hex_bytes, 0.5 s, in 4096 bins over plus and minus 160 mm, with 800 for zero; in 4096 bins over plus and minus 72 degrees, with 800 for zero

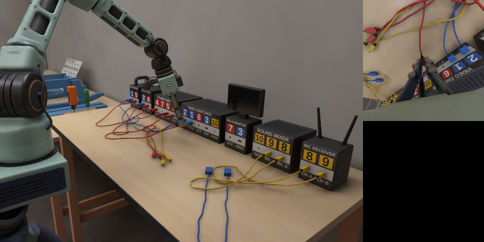R -1 328 1047, 31 95 4, -11 0 99, 11. Base. Camera 415, 0 30 95, 100 0 0

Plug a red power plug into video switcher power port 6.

6BD9C89237017FE50BFFF800800800
